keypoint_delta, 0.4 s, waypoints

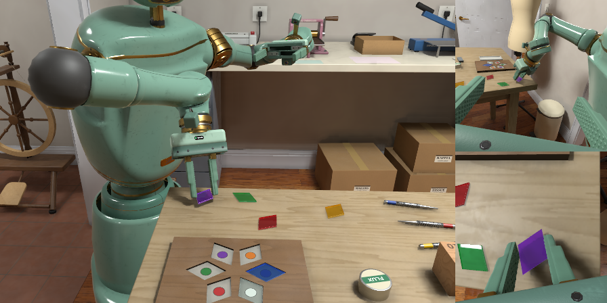R -50 400 669, 13 84 -52, -97 0 -24, 32. L 134 210 1083, -49 7 -87, -86 11 50, 110. Camera 425, 0 42 91, 100 1 0

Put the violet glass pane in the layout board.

R494464445521500523542500504 L500500500499500500499499500
